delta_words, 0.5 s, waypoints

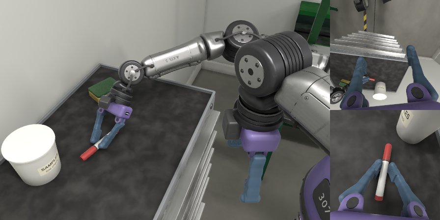R -184 618 552, -43 71 -57, -80 0 60, 15. L 132 414 311, 0 100 0, 2 0 -100, 100. Camera 1600, 0 67 74, 100 0 0

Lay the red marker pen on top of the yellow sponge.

R left 5 up 48 away 50 cw 10 close 15 L right 0
